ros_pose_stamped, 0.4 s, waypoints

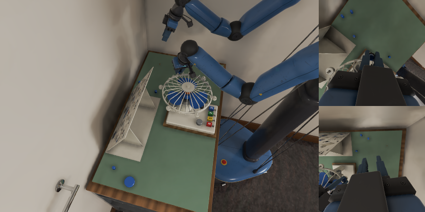R 657 -129 1140, 34 5 -94, 16 -99 0, 28. L 542 17 1054, 19 -32 -93, -87 -50 0, 16. Base. Camera 453 770 1806, 14 -55 -82, -97 -26 0
right_pose: {position: {x: 0.6567, y: -0.1290, z: 1.1404}, orientation: {x: -0.982, y: -0.080, z: -0.173, w: 0.012}}
right_gripper: {position: 0.0277}
left_pose: {position: {x: 0.5424, y: 0.0172, z: 1.0540}, orientation: {x: 0.850, y: -0.491, z: 0.166, w: 0.095}}
left_gripper: {position: 0.0161}
base: {forward: 0.0000, left: 0.0000, turn_left: 0.000}

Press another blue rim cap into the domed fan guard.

right_pose: {position: {x: 0.7549, y: -0.0963, z: 1.1280}, orientation: {x: -0.975, y: -0.123, z: -0.185, w: 0.021}}
left_pose: {position: {x: 0.5415, y: 0.0213, z: 1.0824}, orientation: {x: 0.858, y: -0.475, z: 0.169, w: 0.093}}
left_gripper: {position: 0.0300}
